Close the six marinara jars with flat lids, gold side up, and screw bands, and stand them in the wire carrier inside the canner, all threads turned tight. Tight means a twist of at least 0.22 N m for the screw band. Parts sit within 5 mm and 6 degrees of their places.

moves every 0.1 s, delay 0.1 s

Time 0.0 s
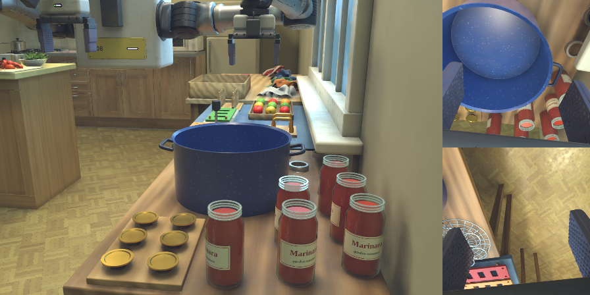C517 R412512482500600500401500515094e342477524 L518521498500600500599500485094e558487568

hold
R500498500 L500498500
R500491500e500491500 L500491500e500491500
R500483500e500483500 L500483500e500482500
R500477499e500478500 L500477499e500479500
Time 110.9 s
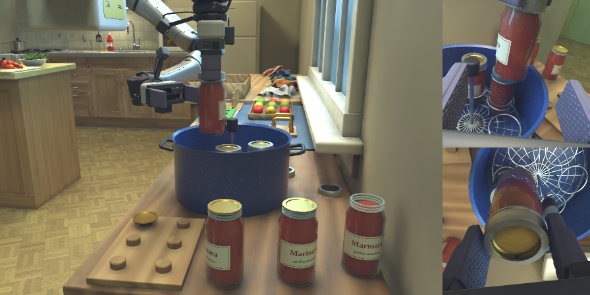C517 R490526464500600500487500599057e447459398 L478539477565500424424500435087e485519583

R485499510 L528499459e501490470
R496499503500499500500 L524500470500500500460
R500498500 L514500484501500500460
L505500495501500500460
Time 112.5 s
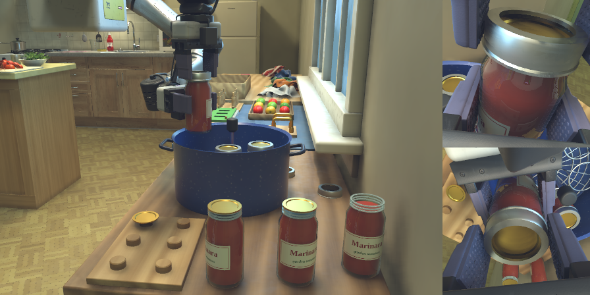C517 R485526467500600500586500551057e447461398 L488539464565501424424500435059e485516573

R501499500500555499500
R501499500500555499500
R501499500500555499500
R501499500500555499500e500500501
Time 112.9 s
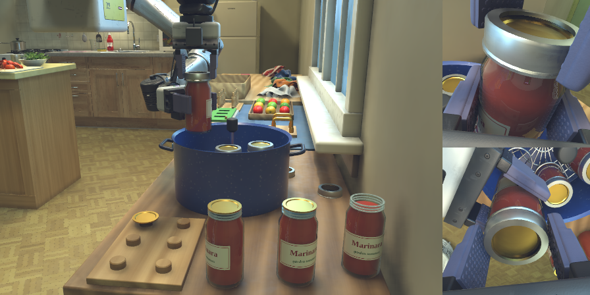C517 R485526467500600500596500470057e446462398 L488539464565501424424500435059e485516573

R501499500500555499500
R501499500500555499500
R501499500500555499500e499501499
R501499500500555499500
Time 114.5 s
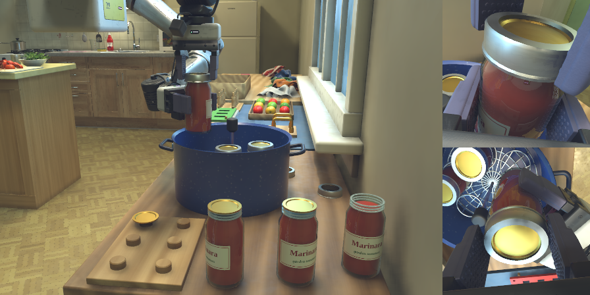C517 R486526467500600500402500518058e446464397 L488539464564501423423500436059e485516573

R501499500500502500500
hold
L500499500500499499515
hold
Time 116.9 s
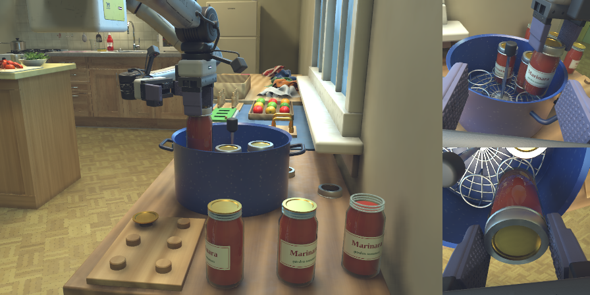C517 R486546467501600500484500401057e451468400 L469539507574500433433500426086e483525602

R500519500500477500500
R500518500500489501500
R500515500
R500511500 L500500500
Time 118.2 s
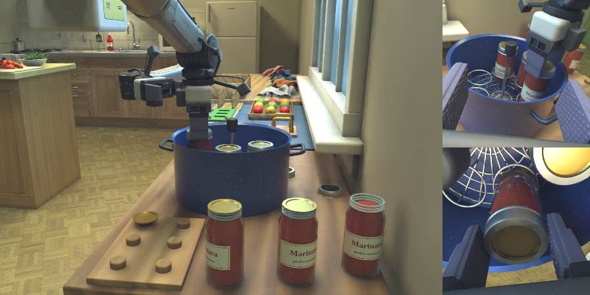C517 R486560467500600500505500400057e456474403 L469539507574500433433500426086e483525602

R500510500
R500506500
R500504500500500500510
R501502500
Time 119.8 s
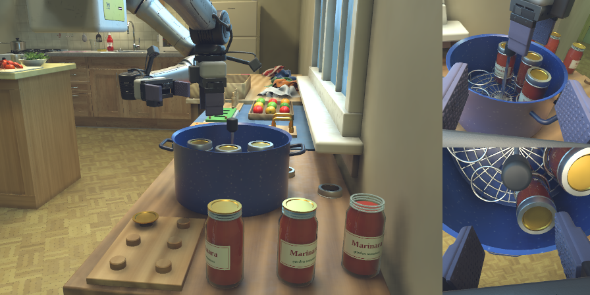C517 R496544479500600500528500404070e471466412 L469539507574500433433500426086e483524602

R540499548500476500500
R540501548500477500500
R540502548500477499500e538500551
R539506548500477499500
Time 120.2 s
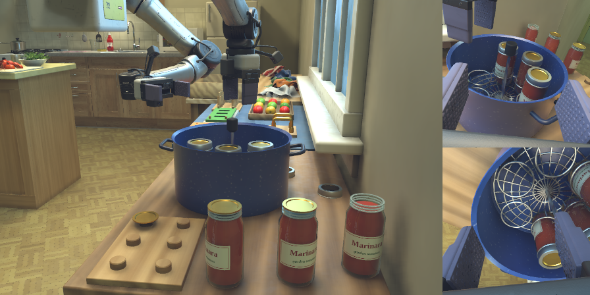C517 R514544500500600500559500420070e489466433 L469539507574500433433500426086e483525602

R539512546500477499500
R536523543500477500500
R532533539500477500500
R527544532501477499500
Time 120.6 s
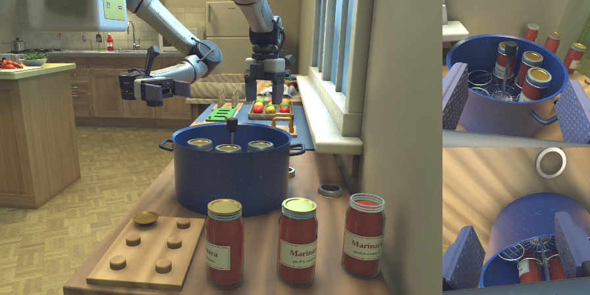C517 R530551520499600500584500445070e500474455 L469539507574500433433500426086e483524602

R521552525501477499500e505533541
R514558516500480499500e500536536
R510558510500485499500e496538531
R505551504500491499500e493534523
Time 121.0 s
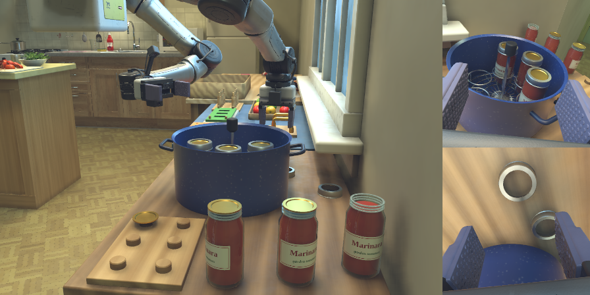C517 R539574531500600500597500474070e500489472 L469539507574500433433500426086e483525602

R501538500e493525515
R500522497
hold
R501501499500500500500
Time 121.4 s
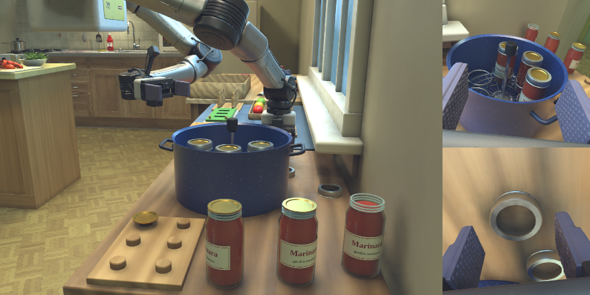C517 R540587531500600500598500480070e498496476 L469539507574500433433500426086e483524602

hold
R499500500
hold
R500501499
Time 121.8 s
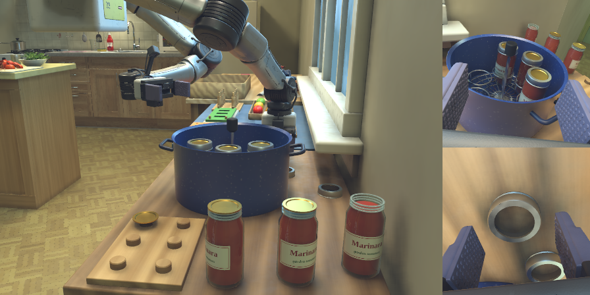C517 R540587531500600500598500480070e498496476 L469539507574500433433500426086e483525602

R499508499
R498515499
R498517500499500500500
R499514500
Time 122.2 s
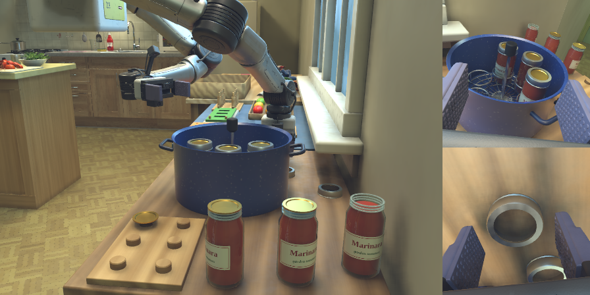C517 R539591531500600500598500480070e497500478 L469539507574500433433500426086e483525602

R500510500
R500506500500500500460
R500503500500500500460
R500501500500500500460
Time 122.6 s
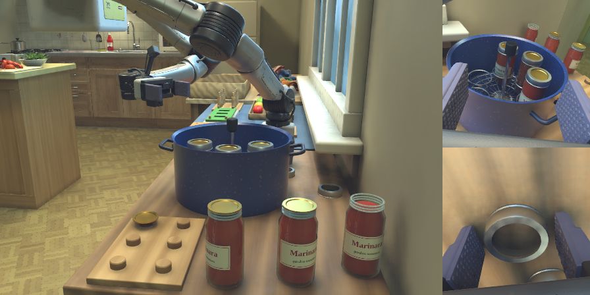C517 R539595531500600499598500480070e496502480 L469539507574500433433500426086e483524602

hold
R500500500500500500460
R500500500500500500460
R500497500500500500490
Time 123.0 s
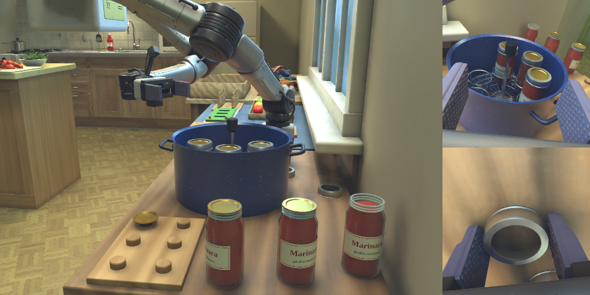C517 R539595531500600500598500480058e496502480 L469539507574500433433500426086e483524602

R500484499500500500490
R500468497500499500490
R499452493500498500500e511465474
R497444488500496500500e510458469
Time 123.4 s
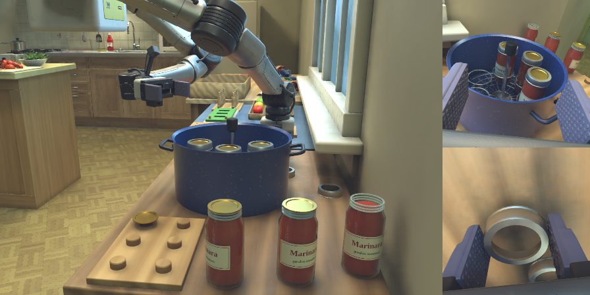C517 R539586530500600500598499481058e499493473 L469539507574500433433500426086e483525602

R495443480500494501500e505458463
R493446472500492501500e500461459
R490454461500491501500e494465454
R487462453500491501500e488470451
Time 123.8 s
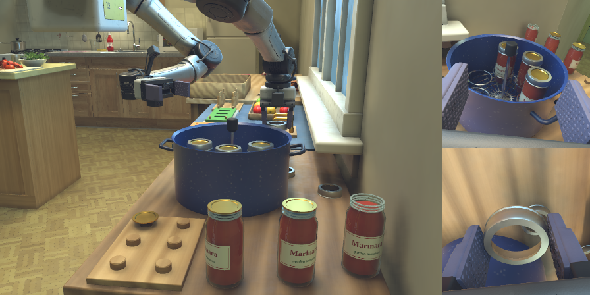C517 R536562520501600500600499490058e499476455 L469539507574500433433500426086e483525602

R485474446500491501500e481478448
R484483442500490500500e475483447
R483492440500490500500e471488449
R483497440500490501500e470492455
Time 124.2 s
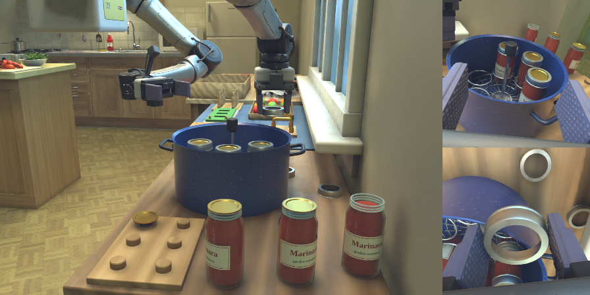C517 R530551497501600500600499505058e489468432 L469539507574500433433500426086e483524602

R484500440499490501500e467493457
R484500440500491500500e464494459
R483500440500491500500
R484500440500490500500
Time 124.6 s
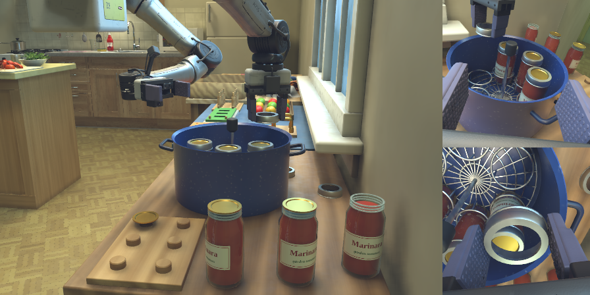C517 R522551470500600500598500519058e473465414 L469539507574500433433500426086e483524602

R484501440499490500500
R484500440499491500500
R484500440500491500500e460497476
R484500440500491500500e460497479
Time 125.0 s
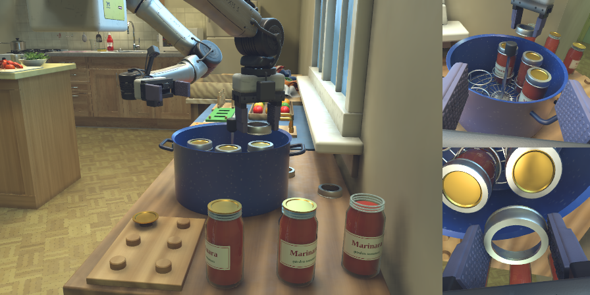C517 R515551444500600500594500533058e454465401 L469539507574500433433500426086e483524602

R484500441500490500500e463500483
R484500440499490500500e465501486
R484501440499491500500e466500488
R484503440500492500500
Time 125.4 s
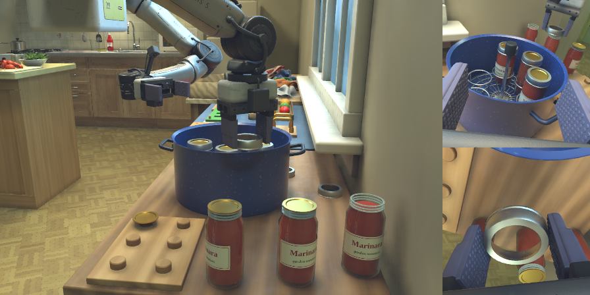C517 R508551418500600500588500547058e438465395 L469539507574500433433500426086e483525602

R484505441500493500500
R485507444500495500500
R488511456
R492514470499499500500
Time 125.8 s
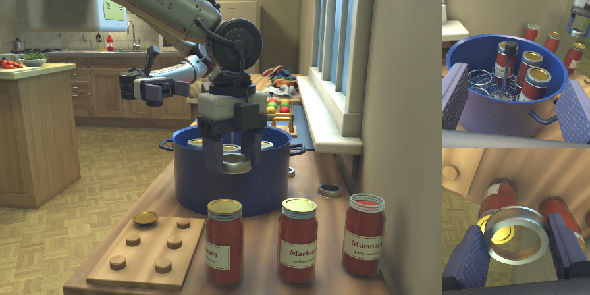C517 R501554393500600501584499554058e430466393 L469539507574500433433500426086e483525602

R497510485
hold
hold
hold
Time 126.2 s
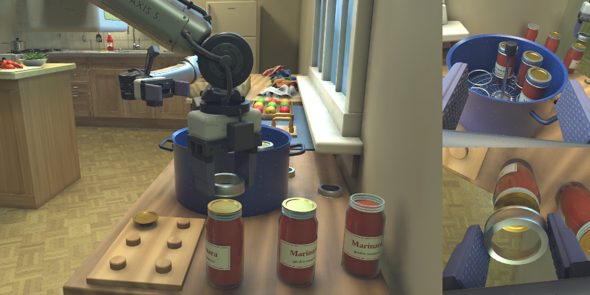C517 R499557387500600500584500555058e430467393 L469539507574500433433500426086e483525602

R499507501
R499515502
R499516502
R500513501
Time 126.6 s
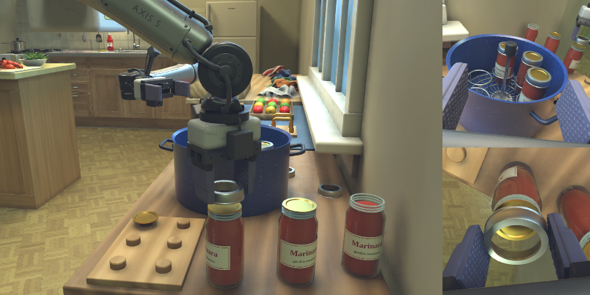C517 R499562388500600500584500555058e433468393 L469539507574500433433500426086e483525602

R500511500
R500509501
R500506500
R500504500500502500500
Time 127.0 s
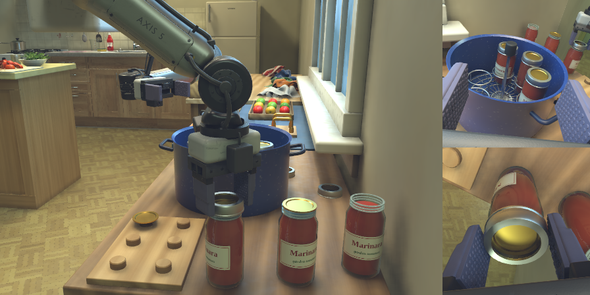C517 R499566388500600500584500555058e435469394 L469539507574500433433500426086e483525602

R500502499500515500500
R500502499500529500500
R500503500500542500500
R499503500500550500500
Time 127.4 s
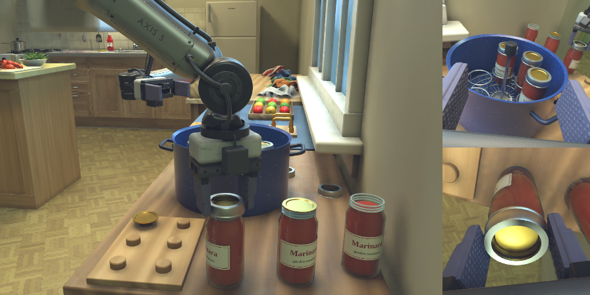C517 R500566388500600500598500519058e435470394 L469539507574500433433500426086e483525602

R498504499500554500500
R498504499500555500500
R498504500500555500500e503500500
R497504500500554500500e505497501
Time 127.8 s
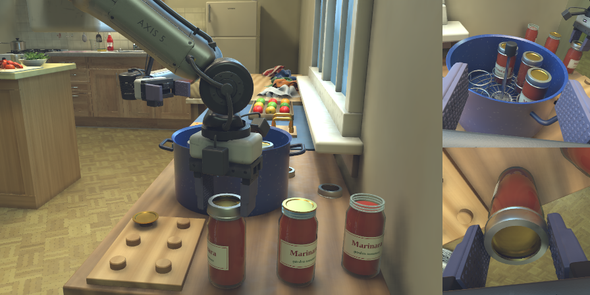C517 R500566387501600500581499442058e435470394 L469539507574500433433500426086e483525602

R497504501500554500500e503500500
R497505501501555500500e501502500
R498505501501554501500e501501501
R497504501500554501500
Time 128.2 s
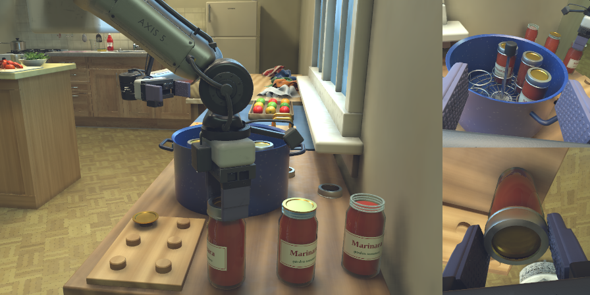C517 R500566387501600500514500401058e435469394 L469539507574500433433500426086e483525602

R497504502500555500500
R497504502501555500500
R497504501501554500500
R498504502501554501500
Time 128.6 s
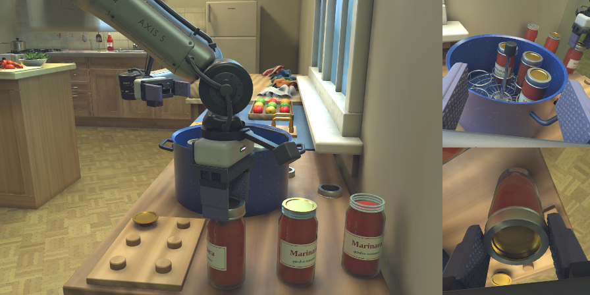C517 R500566387501600499438500422058e435470394 L469539507574500433433500426086e483525602

R498504502501555501500
R497504502501555500500
R497504502500554500500
R497504502500554500500
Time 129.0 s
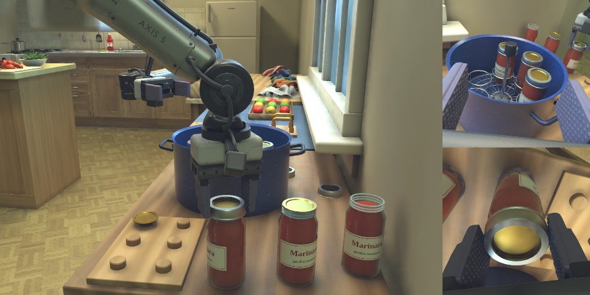C517 R500566387500600499400500492058e435470394 L469539507574500433433500426086e483525602

R498504502501554500500
R498504502501554500500e503500500
R498504502500555500500e504497501
R498504502500553500500
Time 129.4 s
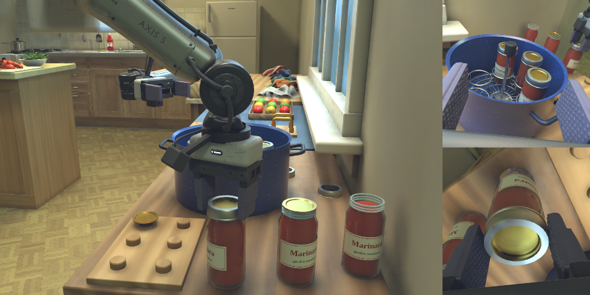C517 R500566387500600500425500567058e435470394 L469539507574500433433500426086e483525602

R498504502500547500500
R498504502500537500500
R498504502500521500500
R498504501500508500500
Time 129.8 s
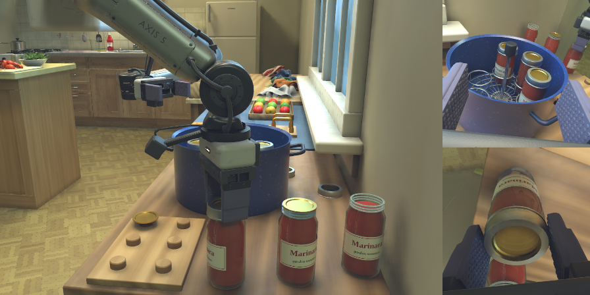C517 R500566387500600500469500595058e435470394 L469539507574500433433500426086e483524602

hold
hold
R498491502500499500500
R498476503500497500500
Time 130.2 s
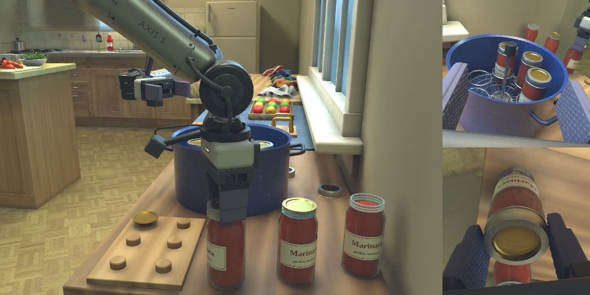C517 R499566388500600500471500596058e434470394 L469539507574500433433500426086e483524602

R500458503500488500500
R502448504500476500500
R502445508500463500500
R501448512500454500500
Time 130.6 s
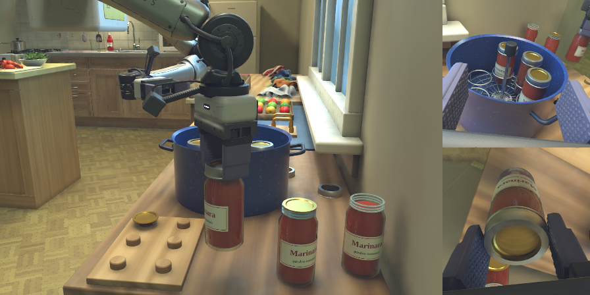C517 R499545390500600499440500580058e425465392 L469539507574500433433500426086e483524602

R502452515501449500500
R503456518501447500500
R503460524500447500500
R503464529500447500500
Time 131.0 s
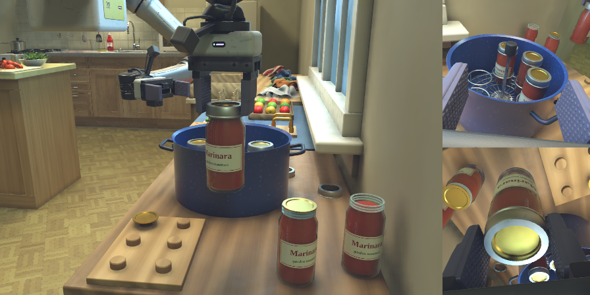C517 R500526398500600499401500514058e420464391 L469539507574500433433500426086e483524602

R503469534500446500500
R503474538500446500500
R504481541500447500500
R504486543501447500500e516494502 Le500501500
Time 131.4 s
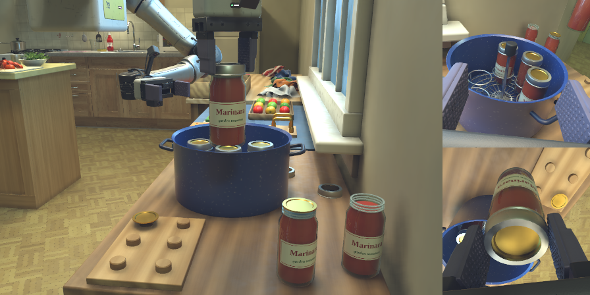C517 R501515414500600499422500438058e423462391 L469539507574500433433500426086e483524602

R504492545501447501500
R504494545500447500500
R503498545500447500500
R504499545500447500500
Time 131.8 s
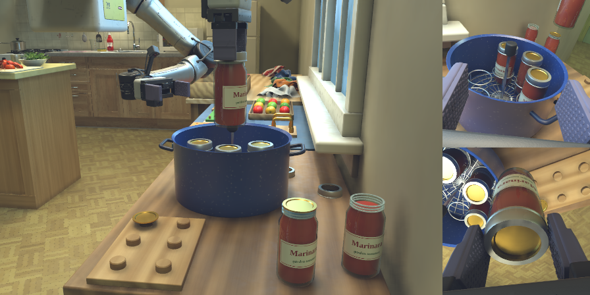C517 R502513434500600500491500400058e432460393 L469539507574500433433500426086e483525602

R504499546500447500500e530492509
R504499546500447500500e531491510
R504498545500447500500e534493513
R503499545500447500500e534493515 L502500499500499500500
